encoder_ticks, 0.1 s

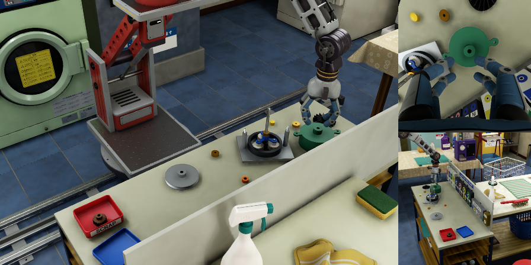R joints -14 72 65 0 43 -32, 858 166 117, -1 0 -100, 70 71 0, 36, tips 18 -26 146, 18 26 147, -18 27 147, -18 -26 147. Torso joints 565. Base. Camera 1548 -766 911, -65 45 -61, 57 82 0
1892,2868,2788,2048,2539,1690,36,18,-26,146,18,26,147,-18,27,147,-18,-26,147,565,0,0,2048

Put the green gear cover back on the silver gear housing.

1884,2906,2746,2051,2540,1695,36,18,-26,146,18,26,147,-18,26,147,-18,-27,147,565,0,0,2048
